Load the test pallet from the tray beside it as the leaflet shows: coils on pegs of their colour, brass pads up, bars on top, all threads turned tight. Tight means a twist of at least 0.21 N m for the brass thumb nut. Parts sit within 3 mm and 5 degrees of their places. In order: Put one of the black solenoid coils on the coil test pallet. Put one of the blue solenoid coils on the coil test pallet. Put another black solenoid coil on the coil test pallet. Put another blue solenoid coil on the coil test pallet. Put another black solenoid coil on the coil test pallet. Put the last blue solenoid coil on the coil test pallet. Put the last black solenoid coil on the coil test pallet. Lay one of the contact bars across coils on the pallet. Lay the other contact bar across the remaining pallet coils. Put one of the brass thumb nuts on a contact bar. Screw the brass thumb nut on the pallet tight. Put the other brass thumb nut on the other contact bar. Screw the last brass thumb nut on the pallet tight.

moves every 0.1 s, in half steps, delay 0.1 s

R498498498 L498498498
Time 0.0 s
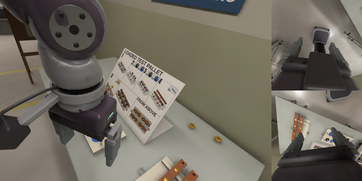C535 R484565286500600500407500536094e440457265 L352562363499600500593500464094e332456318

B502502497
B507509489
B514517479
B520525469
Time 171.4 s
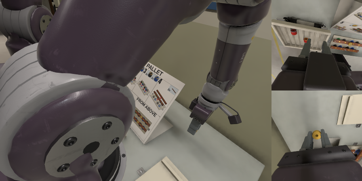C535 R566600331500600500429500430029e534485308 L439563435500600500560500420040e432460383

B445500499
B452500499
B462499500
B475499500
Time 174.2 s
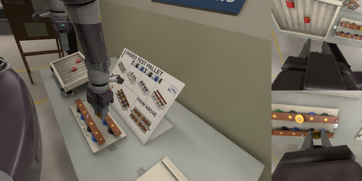C535 R477603346501600499578499438029e468485313 L416563417500600500560500420040e409460365

R446514524502460502500
R468516513500476502500
R485516505500488502500
R494510501
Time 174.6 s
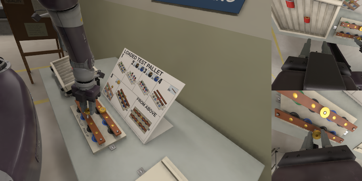C535 R461607353501600499596499472029e460490317 L416563417500600500560500420040e409460365

hold
hold
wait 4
R497498497
R497500495
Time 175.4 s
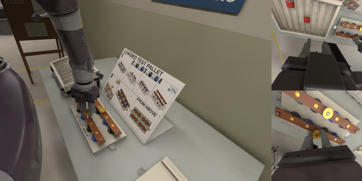C535 R461608354500600500597500474029e460491318 L416563417500600500560500420040e409460365

R496502493
R497504495
R499506496
R500506498
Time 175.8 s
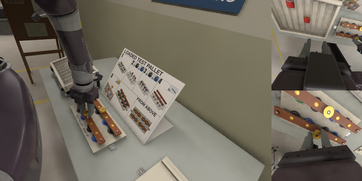C535 R460609353500600500597500474029e459491318 L416563417500600500560500420040e409460365

R500506498
R500508498
R499510496
R499510496
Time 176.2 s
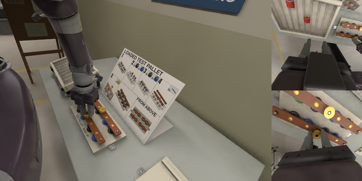C535 R460611353500600500597500474029e459493318 L416563417500600500560500420040e409460365

R499506496
R499504496
hold
hold
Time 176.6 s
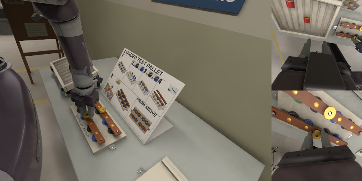C535 R460612353500600500597500474029e459494319 L416563417500600500560500420040e409460365

hold
R499502496500550500500
R497504497500600500500
R497504497500616500500
R498504498500618500500
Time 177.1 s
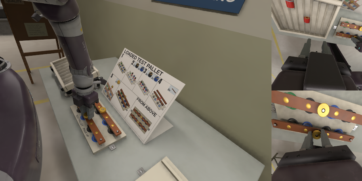C535 R460612353500600500581500441029e459494319 L416563417500600500560500420040e409460365

R496504499500620500500
R496504499500618500500
R496504501500620500500
R496504501500620500500
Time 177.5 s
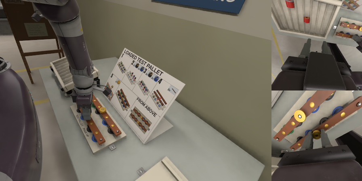C535 R460613353500600500505500400029e459494319 L416563417500600500560500420040e409460365

R497504503500618500500
R497504503500618500500
R497504505502618500500
R499504504502618500500
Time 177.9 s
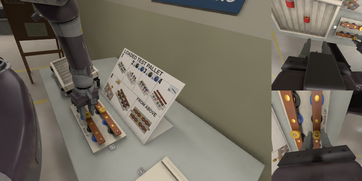C535 R460613353500600500433500426029e459494319 L416563417500600500560500420040e409460365

R499502504502620502500
R499502504502618502500
R501502504502618500500
R501502504502618500500
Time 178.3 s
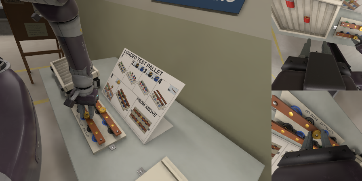C535 R460613353500600499400500506029e459494319 L416563417500600500560500420040e409460365

R503502503502620500500
R503502503502620500500
R502502502502620500500
R502502502502620498500
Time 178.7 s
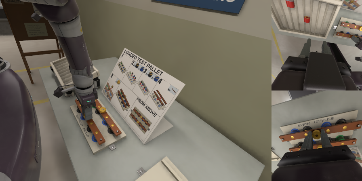C535 R460613353500600499452501588029e459495319 L416563417500600500560500420040e409460365

R504502501502618498500
R504502499502618498500
R502502500502618498500
R502502500502620498500
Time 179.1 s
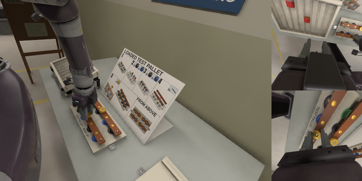C535 R460613353500600500538501593029e459494319 L416563417500600500560500420040e409460365

R502502498502618500500
R502502498502610500500
R502502498500570498500
hold
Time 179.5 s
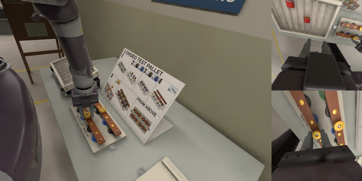C535 R460613353500600500595500530029e459494319 L416563417500600500560500420040e409460365

hold
hold
R500498498500500500500
hold
hold
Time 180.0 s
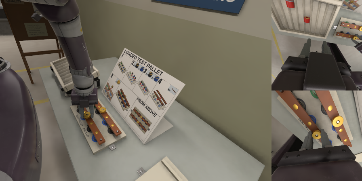C535 R460613353500600500598500520029e459494319 L416563417500600500560500420040e409460365

hold
R500498498500500500514
hold
hold
hold
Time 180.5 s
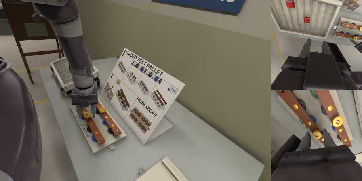C535 R460613353500600500598500520043e459494319 L416563417500600500560500420040e409460365

R501500496502482500500
R501502496502436500500
R500502498500398500500
R500500498500386500500
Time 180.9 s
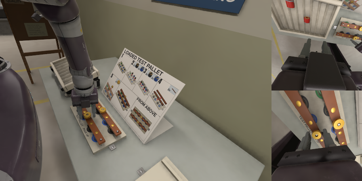C535 R460613353500600500591500541043e459494319 L416563417500600500560500420040e409460365

R500498498500382502500
R500498498500380502500
R500498498500380500500
R500498498500382500500
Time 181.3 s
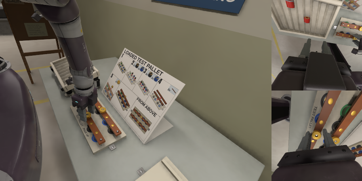C535 R460613353500600500526500597043e459495319 L416563417500600500560500420040e409460365

R500498498500384500500
R500498498500382500500
R499498496500382500500
R499498496500384500500
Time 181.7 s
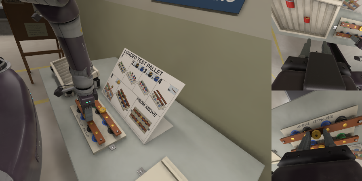C535 R460613353500600500450500586043e459495319 L416563417500600500560500420040e409460365

R500498498500384500500
R500498498500382500500
R500498498500382500500
R500498498500384500500
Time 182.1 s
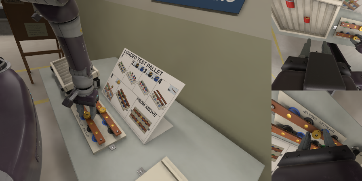C535 R460613353500600500400500503043e459495319 L416563417500600500560500420040e409460365

R500498498500384500500
R502498498500382500500
R502498498500382500500
R500498498500382500500
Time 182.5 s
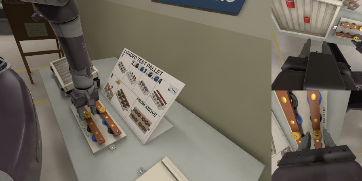C535 R460613353500600500435500424043e459494319 L416563417500600500560500420040e409460365

R500498498500384500500
R500498498500382500500
R500498498500380500500
R499498496500382500500
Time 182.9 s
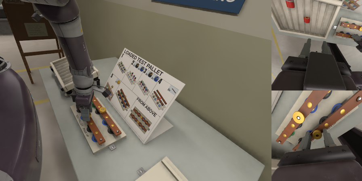C535 R460613353500600500519500402043e459495319 L416563417500600500560500420040e409460365

R499498496500384500500
R500498498500384502500
R500498498500402502500
R500500498500446500500
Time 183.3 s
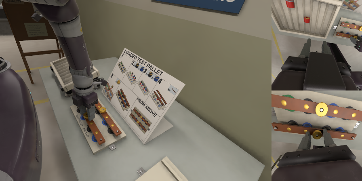C535 R460613353500600500588500453043e459495319 L416563417500600500560500420040e409460365

hold
hold
hold
hold
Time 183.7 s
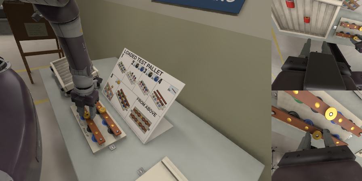C535 R460613353500600500597500475043e459495319 L416563417500600500560500420040e409460365

R501498496
hold
hold
R499498496502502500482
R499498496502512500500
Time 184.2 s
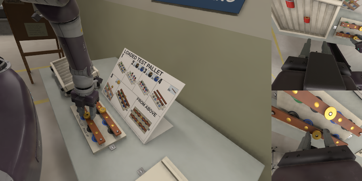C535 R460613353500600500597500475043e459495319 L416563417500600500560500420040e409460365

R500498498500554500500
R500498498500596500500
R500498498500614500500
R500498498500618500500
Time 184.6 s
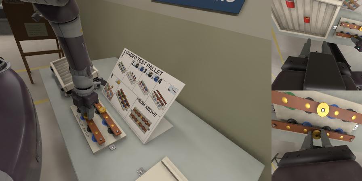C535 R460613353500600500580500440029e459495319 L416563417500600500560500420040e409460365

R500498498500618500500
R500498498500616500500
R500498498500616498500
R500498500500616498500
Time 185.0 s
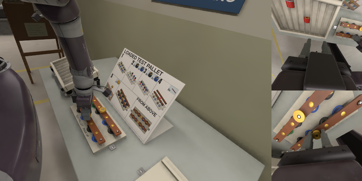C535 R460613353500600500503500400029e460495319 L416563417500600500560500420040e409460365

R500498500500618500500
R500498500502618500500
R500498500502618500500
R500498500500618500500
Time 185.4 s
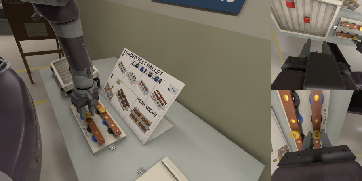C535 R460613353500600500424500435029e459495319 L416563417500600500560500420040e409460365

R500498500500618500500
R500498500502618500500
R500498500502618500500
R500498500500618500500
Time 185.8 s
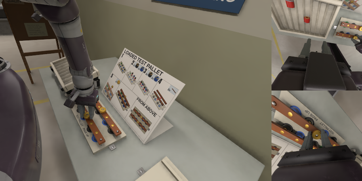C535 R460613353500600500402500518029e459495319 L416563417500600500560500420040e409460365

R500498500500616500500
R502498500502616498500
R502498500502616498500
R502498500500618500500
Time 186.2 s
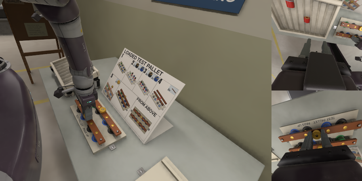C535 R460613353500600500452500588029e459495319 L416563417500600500560500420040e409460365

R500498500500616500500
R500498500502618498500
R500498500502616498500
R500498500502618500500
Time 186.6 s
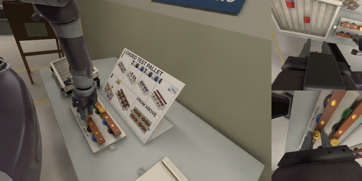C535 R460613353500600500539500592029e459495319 L416563417500600500560500420040e409460365

R500498500502618500500
R500498500500608500500
R500498500500566500500
R500498500502524500500
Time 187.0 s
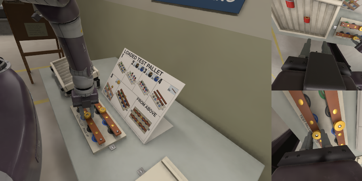C535 R460613353500600500592500538029e459495319 L416563417500600500560500420040e409460365

hold
hold
R500498500500498500514
hold
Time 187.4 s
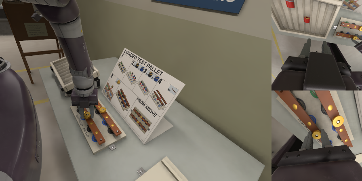C535 R460613353500600500598500519029e459495319 L416563417500600500560500420040e409460365

hold
hold
R501498496500492500500
R501498496502450500500
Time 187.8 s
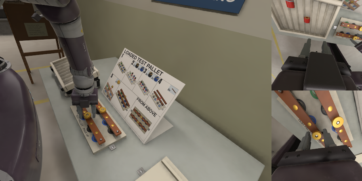C535 R460613353500600500598500520043e459495319 L416563417500600500560500420040e409460365

R499498496502406500500
R500498498500386500500
R500498498500382500500
R500498498500382500500
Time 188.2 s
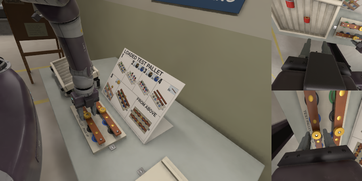C535 R460613353500600500578500563043e459495319 L416563417500600500560500420040e409460365

R499498496500382500500
R500498498500384500500
R500498498500382500500
R500498498500382500500
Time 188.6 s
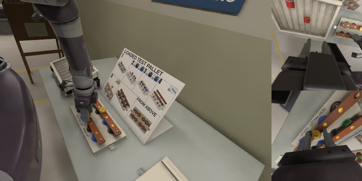C535 R460613353500600500488500599043e459495319 L416563417500600500560500420040e409460365

R502498498500382502500
R502498498498384500500
R499498496500382500500
R499498496500382500500
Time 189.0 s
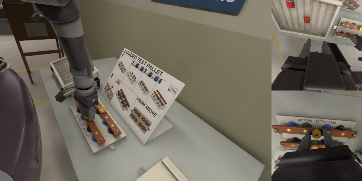C535 R460613353500600500415500552043e459495319 L416563417500600500560500420040e409460365

R500498498500384500500
R500498498500382500500
R500498498500382500500
R502498498500382500500
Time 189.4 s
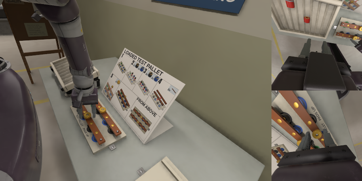C535 R460613353500600500406500466043e459495319 L416563417500600500560500420040e409460365

R502500498500382500500
R499500496500382500500
R499498496500382500500
R500498498500384500500
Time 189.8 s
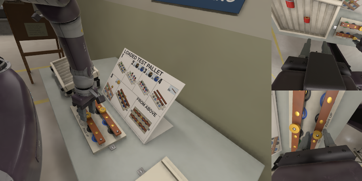C535 R460613353500600500468500405043e459495319 L416563417500600500560500420040e409460365

R500498498500382502500
R500498498500382502500
R502498498500384500500
R501498496502382500500
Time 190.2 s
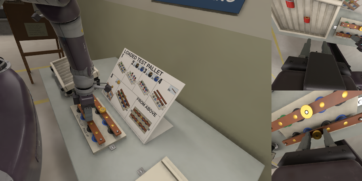C535 R460613353500600500554500416043e460495319 L416563417500600500560500420040e409460365

R499498496502390500500
R500498498500432500500
hold
R500498498
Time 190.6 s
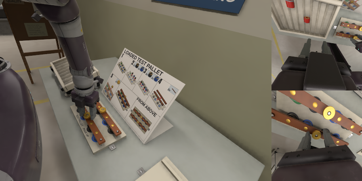C535 R460613353500600500596500472043e459495319 L416563417500600500560500420040e409460365

hold
R499498496500500500481
R499498496500502500500
R500498498500514500500
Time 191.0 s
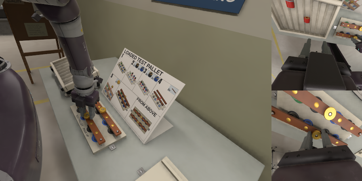C535 R460613353500600500597500476029e459495319 L416563417500600500560500420040e409460365

R502498498500554500500
R502498498502596500500
R502498498502614500500
R502498498500618500500
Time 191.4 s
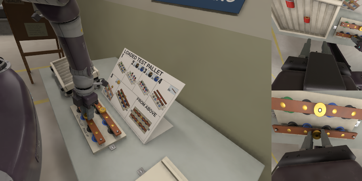C535 R460613353500600500573500432029e460494319 L416563417500600500560500420040e409460365

R500498498500618500500
R500498498500618500500
R500498500500618500500
R500498500500616498500
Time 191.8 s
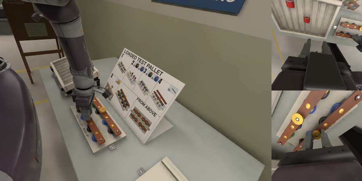C535 R460613353500600500503500400029e460494319 L416563417500600500560500420040e409460365

R500498500500616498500
R500498502500616500500 L500498498
R500498502502618500500
R500498502502618500500
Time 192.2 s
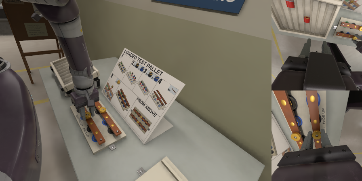C535 R460613353500600499425500434029e459495319 L416563417500600500560500420040e409460365

R501498504502618500500
R503498503502618500500
R503498503502618500500
R503498503502616500500
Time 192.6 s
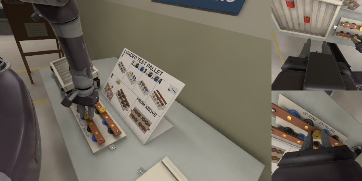C535 R460613353500600499404500530029e459495319 L416563417500600500560500420040e409460365

R505498503502618498500
R505498503502618498500
R504498501502618498500
R504498501502618500500
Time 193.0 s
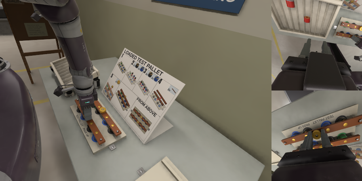C535 R460613353500600500463500593029e459495319 L416563417500600500560500420040e409460365

R504498501502616500500
R502498500500618498500
R500498500502618498500
R500498502502616498500
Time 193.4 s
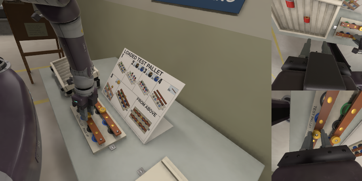C535 R460613353500600500540500592029e460495319 L416563417500600500560500420040e409460365

R500498502502618500500
R500498502502610500500
R502498502502568500500
hold
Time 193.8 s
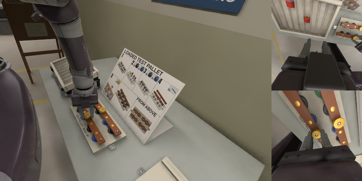C535 R460613353500600500596500529029e460495319 L416563417500600500560500420040e409460365

hold
hold
R502498498500500500500
hold
hold
